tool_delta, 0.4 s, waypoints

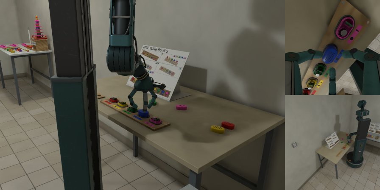R 3 446 1105, -4 100 -5, -79 -6 -61, 56, tips 0 -36 141, 31 18 141, -31 18 141. Base. Camera 495, 0 32 95, 100 0 0

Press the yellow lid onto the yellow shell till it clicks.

R623414475503506545499t500500500i500500500m500500500 B500500500
